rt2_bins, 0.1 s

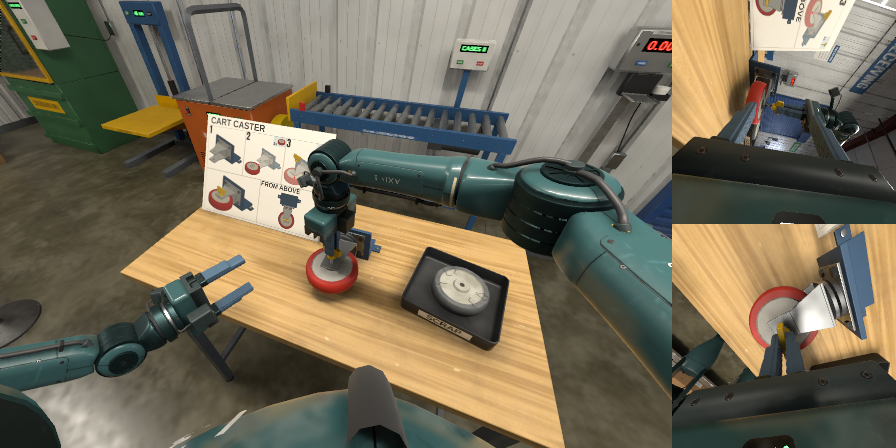R 503 60 127, -1 0 -100, 87 -49 -1, 7. L 411 229 125, 77 -64 -4, 3 -2 100, 75. Base. Head 6 42. Camera 113 9 551, 74 8 -67, 11 -99 0

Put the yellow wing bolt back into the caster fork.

0 128 128 125 128 128 128 254 128 128 128 128 128 128 82 128 128 128 128 128
